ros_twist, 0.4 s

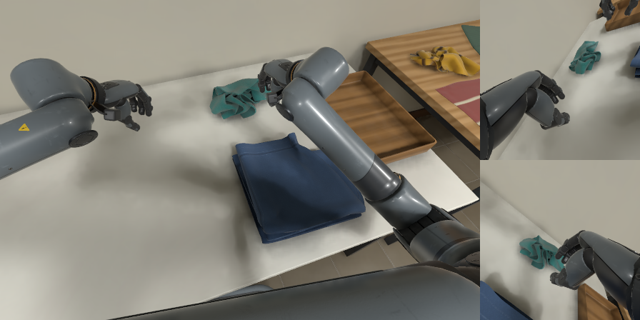R 599 -166 976, 25 5 -97, 95 20 25, 31, tips 17 23 123, 26 71 125, 6 71 125, -15 70 121. L 564 169 976, 9 -5 -100, -90 42 -10, 31, tips 16 -23 124, 26 -70 125, 6 -71 125, -15 -71 121. Base. Head -9 56. Camera 121 -11 1400, 55 -9 -83, -16 -99 0

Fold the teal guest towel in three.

right_twist: {linear: {x: 0.067, y: -0.037, z: -0.031}, angular: {x: 0.00, y: 0.01, z: 0.08}}
right_gripper: {position: 0.033}
right_thumb: {thumb_x: 0.000, thumb_y: -0.003, thumb_z: 0.000}
right_index: {index_x: 0.000, index_y: 0.002, index_z: 0.000}
right_middle: {middle_x: 0.000, middle_y: 0.003, middle_z: 0.000}
right_ring: {ring_x: 0.000, ring_y: 0.003, ring_z: -0.001}
left_twist: {linear: {x: 0.032, y: -0.120, z: -0.030}, angular: {x: -0.02, y: -0.05, z: -0.02}}
left_gripper: {position: 0.033}
left_thumb: {thumb_x: 0.000, thumb_y: 0.002, thumb_z: 0.000}
left_index: {index_x: 0.000, index_y: -0.003, index_z: 0.000}
left_middle: {middle_x: 0.000, middle_y: -0.003, middle_z: 0.000}
left_ring: {ring_x: 0.000, ring_y: -0.003, ring_z: 0.000}
cmd_vel: {linear: {x: 0.000, y: 0.000}, angular: {z: 0.000}}
head: {pan: 0.00, tilt: 0.00}
